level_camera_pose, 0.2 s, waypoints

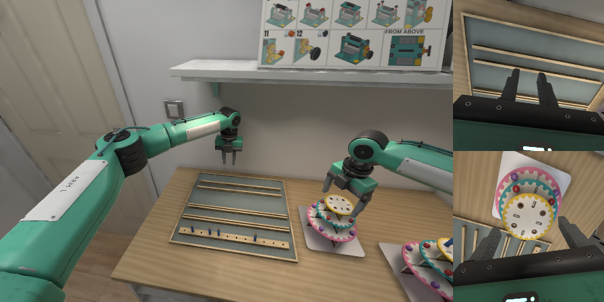R 365 446 379, 0 100 0, 36 0 -93, 97. L 10 467 616, 0 100 0, 99 0 -13, 30. Base. Camera 614, 0 55 83, 100 0 0
R591611345500600500536500407097 L503617404500600500599500487030 B500500500

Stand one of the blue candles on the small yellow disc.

R578608342500600500533500406097 L502617404500600500599499487030
